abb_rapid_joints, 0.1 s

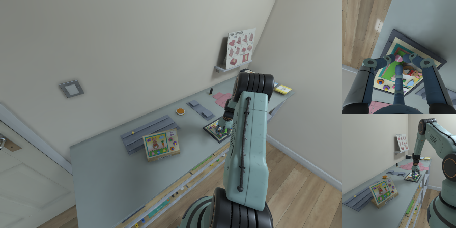R joints 54 52 88 6 37 -59, 315 -463 38, -1 0 -100, 100 -1 -1, 20, tips 0 -18 147, 16 9 146, -16 9 147. Torso joints 312. Base. Camera 38 163 769, 60 -41 -68, -56 -83 0
MoveAbsJ [54.3,52.3,87.8,6.3,37.4,-58.8], vmax, fine, tool0;
g_MoveTo 19.7;
Set_thumb [0.0,-17.7,146.9];
Set_index [15.6,8.9,146.4];
Set_middle [-15.5,9.1,146.7];
Set_torso [311.5];
Set_base [0.0,0.0,0.0];

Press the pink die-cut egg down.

MoveAbsJ [54.3,51.9,87.8,6.2,37.8,-58.7], vmax, fine, tool0;
g_MoveTo 19.8;
Set_thumb [0.0,-17.6,146.9];
Set_index [16.0,9.2,146.8];
Set_middle [-16.4,9.1,147.0];
